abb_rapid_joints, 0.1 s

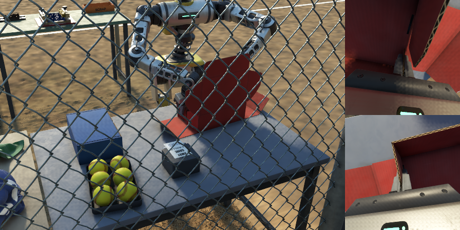R joints 63 25 -82 72 79 -95 36, 434 -148 50, -32 -6 -95, -19 98 0, 2. L joints 86 28 -123 97 67 -56 91, 448 137 35, 19 4 -98, -20 98 0, 3. Torso joints 459. Base. Camera 1980 -744 926, -83 29 -47, 33 94 0
T_ROB_R: MoveAbsJ [62.6,25.1,-81.6,72.4,78.7,-94.7,35.8], vmax, fine, tool0;
T_ROB_R: g_MoveTo 2.4;
T_ROB_L: MoveAbsJ [85.7,28.4,-122.7,96.7,67.1,-55.7,91.3], vmax, fine, tool0;
T_ROB_L: g_MoveTo 2.7;
Set_torso [458.7];
Set_base [0.0,0.0,0.0];

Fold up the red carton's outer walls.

T_ROB_R: MoveAbsJ [63.3,17.6,-82.2,56.9,81.6,-99.5,28.5], vmax, fine, tool0;
T_ROB_R: g_MoveTo 0.3;
T_ROB_L: MoveAbsJ [84.7,28.0,-122.7,94.5,69.2,-54.9,88.7], vmax, fine, tool0;
T_ROB_L: g_MoveTo 0.0;
